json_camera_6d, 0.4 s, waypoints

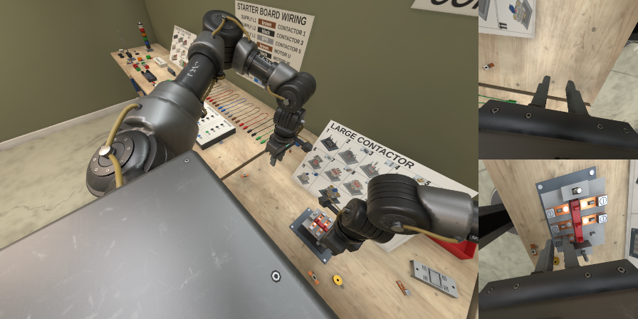R 278 259 509, 0 62 79, 78 -49 38, 17. L 148 3 636, 0 62 78, -78 49 -39, 30. Base. Head 51 51. Camera 652, 0 -62 -78
{"right": {"position": [0.278, 0.259, 0.509], "rotation": [-0.621, -0.615, 0.486, 0.784, -0.490, 0.382], "gripper": 0.017}, "left": {"position": [0.148, 0.003, 0.636], "rotation": [0.626, 0.609, -0.487, -0.780, 0.489, -0.392], "gripper": 0.030}, "base": [0.000, 0.000, 0.000], "head": [0.890, 0.897]}

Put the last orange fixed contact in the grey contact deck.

{"right": {"position": [0.291, 0.234, 0.467], "rotation": [-0.666, -0.585, 0.463, 0.746, -0.524, 0.411], "gripper": 0.017}, "left": {"position": [0.149, 0.003, 0.636], "rotation": [0.626, 0.609, -0.487, -0.779, 0.489, -0.392], "gripper": 0.030}, "base": [0.000, 0.000, 0.000], "head": [0.889, 0.898]}
